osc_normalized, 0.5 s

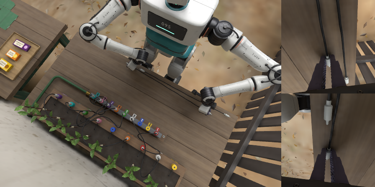R 275 -164 16, -3 -43 -90, 100 -6 0, 11. L 307 453 16, 2 42 -91, -100 5 0, 11. Base. Camera 632 154 1040, -20 -13 -97, -50 86 -2

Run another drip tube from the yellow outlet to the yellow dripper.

[0.074, 0.139, 0.297, 0.097, -0.035, -0.020, 0.99, 0.087, -0.079, 0.343, -0.082, -0.041, 0.046, 1.00, 0.000, 0.000, 0.000]
